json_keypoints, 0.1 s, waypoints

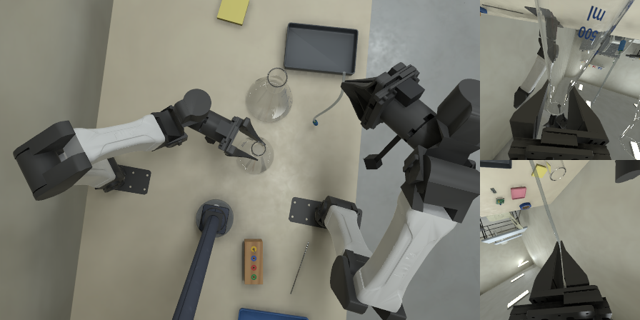R 302 -204 381, 63 69 -37, -67 72 19, 4. L 190 -77 136, -28 -95 -13, 96 -28 1, 39. Camera 100 -47 984, 7 1 -100, 18 -98 0
{"right": {"points": [226.4, -286.4, 425.2, 309.6, -212.4, 379.0, 293.6, -195.4, 383.6]}, "left": {"points": [222.9, 37.7, 150.9, 218.1, -84.9, 135.7, 161.7, -68.5, 135.4]}}

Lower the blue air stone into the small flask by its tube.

{"right": {"points": [216.5, -272.5, 453.8, 297.8, -189.9, 421.0, 282.5, -176.0, 424.7]}, "left": {"points": [222.7, 37.7, 151.6, 217.4, -84.4, 135.6, 162.7, -68.8, 135.5]}}
